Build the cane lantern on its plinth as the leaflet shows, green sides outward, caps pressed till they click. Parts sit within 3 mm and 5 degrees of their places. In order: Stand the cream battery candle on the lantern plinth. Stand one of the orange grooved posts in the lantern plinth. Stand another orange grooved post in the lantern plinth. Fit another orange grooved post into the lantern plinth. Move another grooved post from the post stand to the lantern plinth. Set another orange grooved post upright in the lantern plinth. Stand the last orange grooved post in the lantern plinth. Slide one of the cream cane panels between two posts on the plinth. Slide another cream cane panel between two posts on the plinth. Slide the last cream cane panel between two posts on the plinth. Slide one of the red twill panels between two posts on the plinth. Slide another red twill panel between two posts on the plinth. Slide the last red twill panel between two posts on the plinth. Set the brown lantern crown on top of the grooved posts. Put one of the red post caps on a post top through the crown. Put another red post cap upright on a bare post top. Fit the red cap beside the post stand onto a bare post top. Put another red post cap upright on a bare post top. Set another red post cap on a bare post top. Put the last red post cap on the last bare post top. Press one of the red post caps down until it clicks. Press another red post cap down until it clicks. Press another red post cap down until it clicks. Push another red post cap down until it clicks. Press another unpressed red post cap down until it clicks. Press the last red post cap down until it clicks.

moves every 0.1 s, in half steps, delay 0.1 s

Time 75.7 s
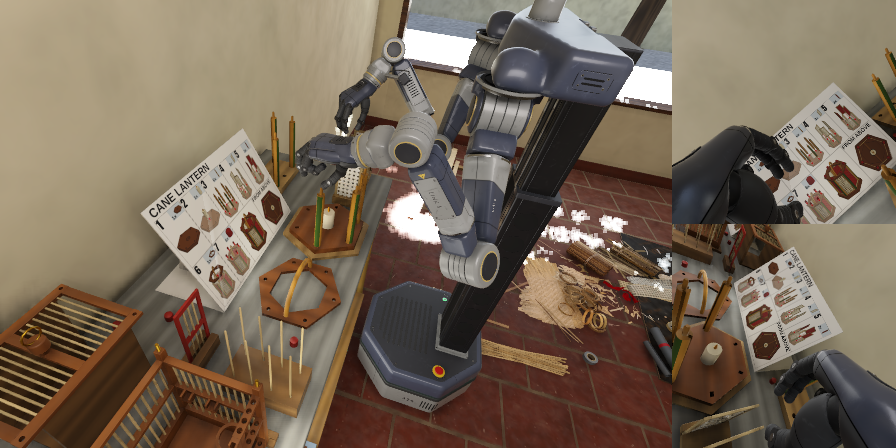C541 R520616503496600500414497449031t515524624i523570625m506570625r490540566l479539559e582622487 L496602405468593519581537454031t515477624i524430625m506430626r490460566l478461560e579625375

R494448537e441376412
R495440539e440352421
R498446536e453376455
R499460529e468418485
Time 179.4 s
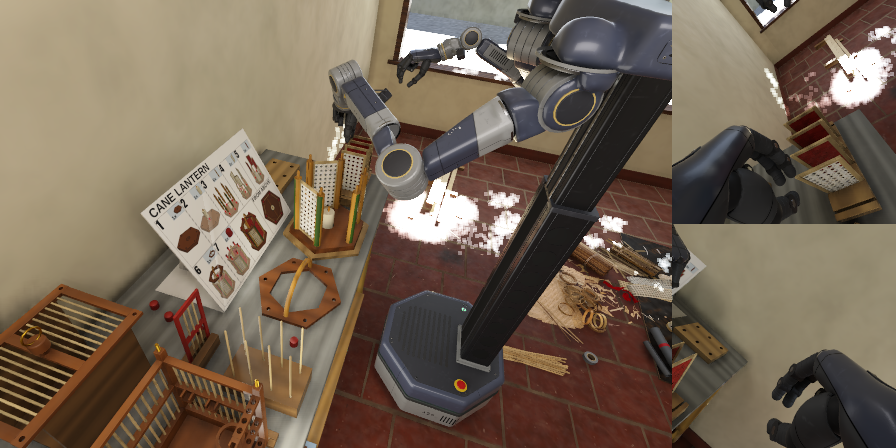C541 R570602568465593505407464510019t515530624i524564626m507564625r490540566l478539559e685595547 L522624499500600501477501403009t516464623i523440625m506440624r490460564l479460558e544591408

L529532527498512501500i501499501
L515528509l500500501
L507518501t500501500
hold
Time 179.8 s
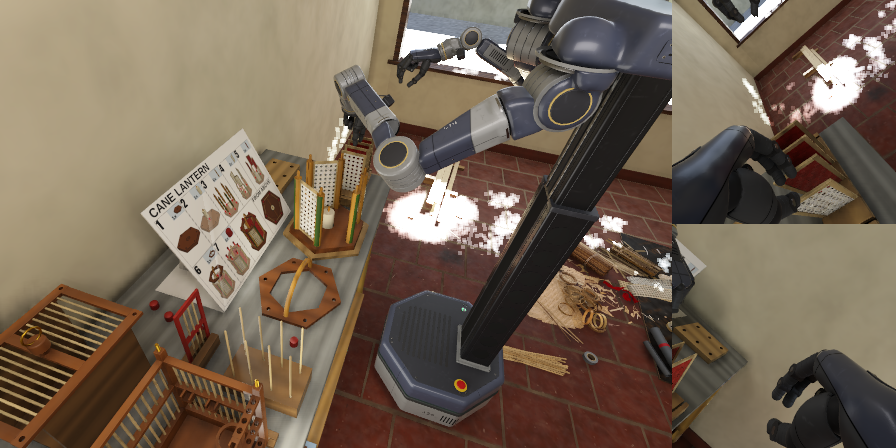C541 R570602567465593505407464510019t515530624i524564626m507564625r490540566l478539559e685595547 L526630504500600500470500405013t515467625i524439626m506439626r490460566l479461560e545593411

hold
hold
hold
hold
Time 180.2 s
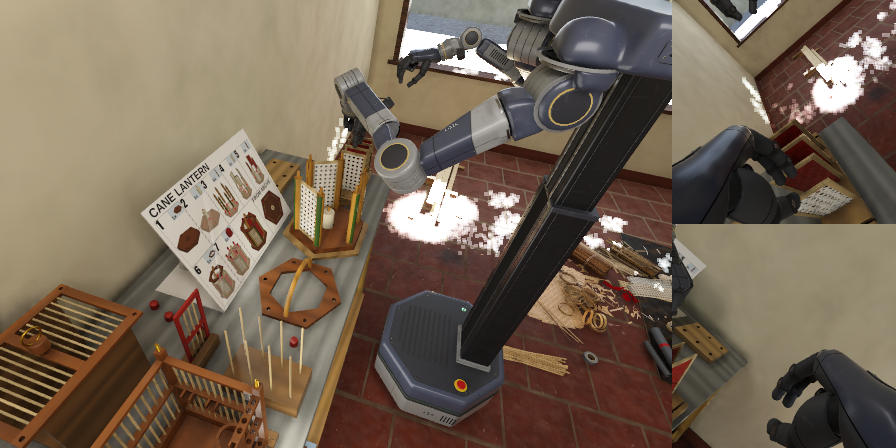C541 R570602568465593505407464510019t515530624i524564626m507564625r490540566l478539559e685595547 L526631504500600500470500405014t515468625i524439626m506439626r490460566l479461560e545593411

L502500499
hold
hold
hold
L503520503
